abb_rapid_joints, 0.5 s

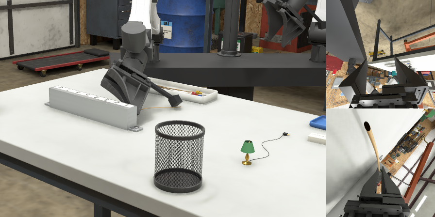R joints -10 52 84 -26 95 60, 720 -400 27, 91 -26 -33, 42 43 80, 8. L joints 37 -8 118 43 61 -31, 269 68 110, 4 -62 -78, 97 21 -12, 75. Camera 1857 -494 389, -95 13 -30, 13 99 3
T_ROB_R: MoveAbsJ [-10.4,51.9,83.8,-26.2,95.5,59.9], vmax, fine, tool0;
T_ROB_R: g_MoveTo 7.8;
T_ROB_L: MoveAbsJ [36.6,-8.2,117.9,43.1,61.4,-31.5], vmax, fine, tool0;
T_ROB_L: g_MoveTo 75.0;

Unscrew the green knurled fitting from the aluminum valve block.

T_ROB_R: MoveAbsJ [-5.3,55.9,61.4,6.6,112.1,38.6], vmax, fine, tool0;
T_ROB_R: g_MoveTo 3.1;
